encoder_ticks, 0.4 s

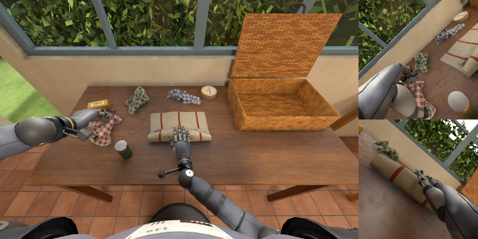R joints -1 11 -51 97 -59 -47 73, 463 5 -5, 54 5 -84, 83 9 55, 30, tips 56 104 74, 27 144 97, 4 153 102, -17 145 98, -39 120 88. L joints 22 91 -41 134 37 -41 58, 443 319 203, 17 -3 -98, -97 17 -18, 70, tips 15 -5 125, 21 -89 126, 4 -89 125, -13 -90 122, -27 -88 110. Torso joints 760. Base. Head 0 52. Camera 125 0 664, 62 0 -79, 0 -100 0
2034,2168,1471,3151,1380,1509,2881,30,56,104,74,27,144,97,4,153,102,-17,145,98,-39,120,88,2296,3086,1577,3574,2468,1577,2706,70,15,-5,125,21,-89,126,4,-89,125,-13,-90,122,-27,-88,110,760,0,0,2048,2049,2639

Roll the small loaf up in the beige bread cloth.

2059,2158,1481,3120,1394,1524,2880,30,56,104,74,26,144,97,4,154,102,-17,144,98,-40,123,85,2296,3085,1577,3574,2468,1577,2705,70,15,-5,125,21,-89,126,4,-89,125,-13,-89,122,-28,-91,108,760,0,0,2048,2049,2639
